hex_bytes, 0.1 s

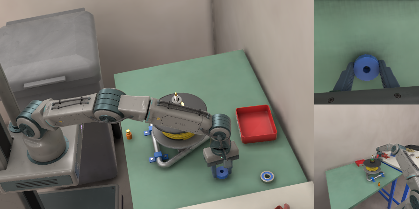R 64 1355 1091, 0 100 0, -97 0 -24, 43. Camera 1379, -8 68 73, 99 12 0

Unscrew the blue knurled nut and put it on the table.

800800825800800800B27
